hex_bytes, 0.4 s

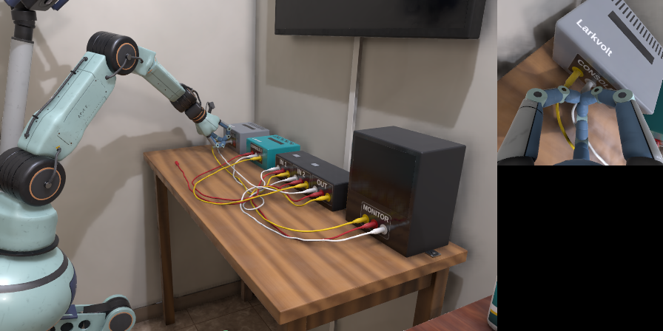R -90 401 1502, 53 72 44, 65 -1 -76, 0, tips 0 -7 133, 5 5 131, -7 8 135. Base. Camera 436, 0 31 95, 100 -1 0

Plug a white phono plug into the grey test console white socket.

8128057FF7FB81A7FBDAB8006598F79A88F794364590296B800800800
